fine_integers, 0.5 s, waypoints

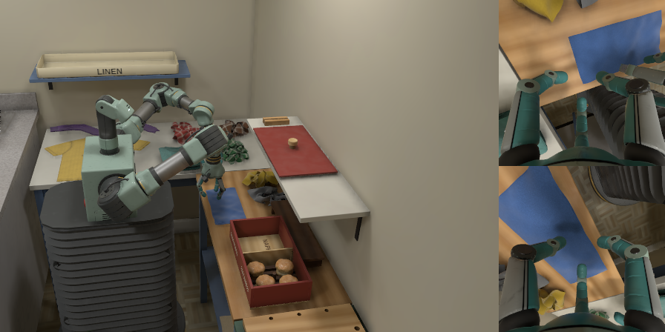R 412 81 67, 0 0 -100, -50 87 0, 54, tips 0 -36 146, 30 17 147, -30 18 146. L 445 225 119, 17 -25 -95, 23 -93 28, 50, tips 0 33 147, 28 -17 146, -28 -17 146. Base. Camera 127 -1621 1156, 22 85 -49, 97 -22 4
41211,8110,6707,-8110,30329,-2,5443,0,-3566,14647,3045,1742,14699,-3020,1753,14644,44496,22506,11850,28410,3672,2060,4995,0,3305,14660,2832,-1665,14631,-2843,-1680,14620,0,0,0

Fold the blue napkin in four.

41132,8160,3705,-8189,30622,74,5584,0,-3639,14645,3108,1782,14694,-3082,1793,14639,44507,22495,11841,28410,3675,2057,5008,0,3260,14654,2914,-1677,14631,-2831,-1683,14625,3,2,1
